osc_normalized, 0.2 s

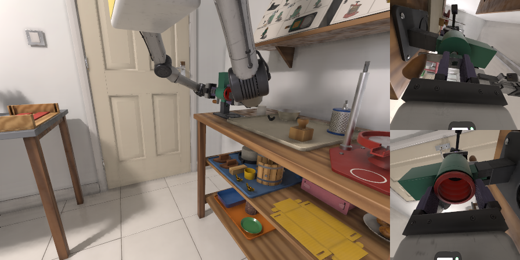R 473 208 864, 9 100 2, 0 2 -100, 77. L 489 352 864, 8 -100 -1, 10 -1 100, 25. Base. Camera -150 -565 953, 44 85 -29, 89 -46 0

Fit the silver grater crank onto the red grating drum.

[0.000, 0.000, 0.000, 0.000, 0.000, 0.000, -0.43, -0.001, -0.055, 0.000, 0.000, 0.000, 0.000, 1.00, 0.000, 0.000, 0.000]
